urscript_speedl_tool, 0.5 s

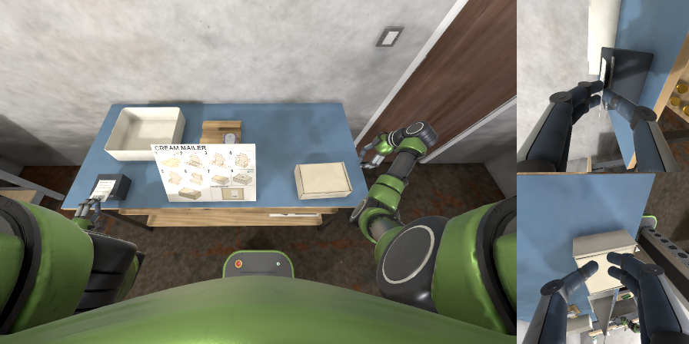R 465 729 435, -35 91 -21, 9 -19 -98, 12, tips 0 -15 145, 12 14 147, -12 14 147. L -707 795 273, -1 18 98, 1 98 -18, 0, tips 0 6 145, 12 -7 147, -12 -8 146. Base. Head 0 62. Camera 1686, 0 88 47, 100 0 0

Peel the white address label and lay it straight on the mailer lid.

speedl(in_tool([0.000, 0.000, 0.000, 0.00, 0.00, 0.00]), a=5) # right
rq_move(231) # right
set_thumb([0.000, 0.000, 0.000]) # right
set_index([0.000, 0.000, 0.000]) # right
set_middle([0.000, 0.000, 0.000]) # right
speedl(in_tool([0.002, -0.081, -0.051, 0.00, 0.00, 0.00]), a=5) # left
rq_move(255) # left
set_thumb([0.000, 0.000, 0.000]) # left
set_index([0.000, 0.000, 0.000]) # left
set_middle([0.000, 0.000, 0.000]) # left
set_base([0.000, 0.000, 0.000])
set_head([0.00, 0.00])
